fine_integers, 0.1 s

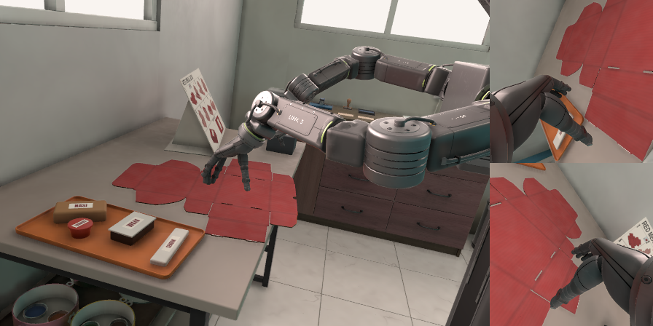R 600 -114 928, -4 -10 -99, 99 15 -6, 81, tips 13 -10 103, 18 89 104, 3 90 105, -11 90 102, -24 88 86. L 615 234 915, -7 24 -97, -95 27 14, 81, tips 13 10 103, 18 -89 104, 3 -90 105, -11 -90 102, -24 -88 86. Base. Camera 407 1018 1261, 21 -92 -34, -96 -26 12
60035,-11390,92807,20233,23530,-1656,8060,1254,-1036,10329,1775,8899,10427,331,8962,10528,-1054,8990,10218,-2366,8784,8576,61533,23441,91513,-18149,24362,3623,8060,1262,1034,10330,1775,-8903,10426,334,-8952,10525,-1055,-9012,10209,-2365,-8787,8574,0,0,0

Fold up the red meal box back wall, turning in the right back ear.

64240,-16119,93447,18725,24234,-2631,8060,1252,-1034,10329,1776,8898,10428,329,8961,10529,-1056,8989,10218,-2367,8783,8577,61926,23541,89625,-18152,24346,3609,8060,1260,1034,10330,1775,-8903,10426,334,-8952,10525,-1056,-9012,10209,-2365,-8787,8574,0,-4,0
